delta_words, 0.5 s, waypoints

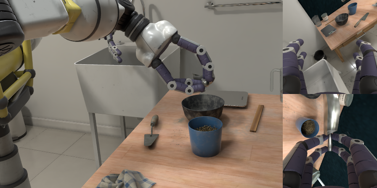R 157 327 916, 72 67 -20, 69 -72 9, 8, tips 30 -16 232, 29 17 234, -29 20 234, -29 -20 234. L -70 336 1612, 68 49 -55, -73 37 -57, 202, tips 29 117 235, 29 -117 235, -29 -117 235, -29 117 234. Camera 583, -4 36 93, 100 10 0

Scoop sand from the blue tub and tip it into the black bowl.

R right 13 up 7 near 121 tipnear 4 ccw 5 tipright 3 close 8t500524488i500461480m500460480r500541479 L right 0 tipaway 0i500500500m500500500
